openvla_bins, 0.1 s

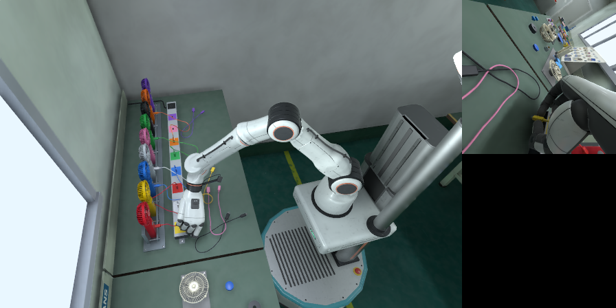R -178 321 1197, -34 68 65, 19 72 -66, 1, tips 24 50 154, 26 82 156, 9 63 91, -14 60 81, -31 59 74. Base. Camera 1137, -1 -64 -77

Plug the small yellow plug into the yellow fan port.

127 129 128 128 128 128 0 128 128 128 128 128 128 128 128 128 128 128 128 128 128 128 128 128 128
